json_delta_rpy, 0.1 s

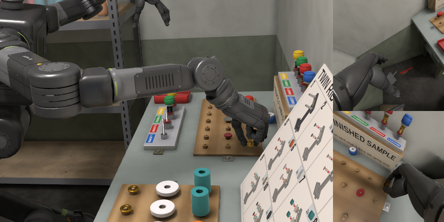R 635 -420 32, 4 19 -98, 97 -23 0, 4, tips 15 33 124, 16 59 126, 6 44 68, -10 41 61, -21 40 55. L 468 252 196, 0 0 -100, -100 0 0, 96, tips 15 12 123, 21 -106 124, 4 -106 125, -13 -107 122, -28 -104 102. Base. Camera 362 -1309 508, 8 92 -39, 99 -12 -7

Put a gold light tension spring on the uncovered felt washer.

{"right": {"position": {"x": -0.1, "y": 0.4, "z": 0.9}, "rotation": {"roll": -7.0, "pitch": 2.1, "yaw": -0.4}, "grip": 0.00}}
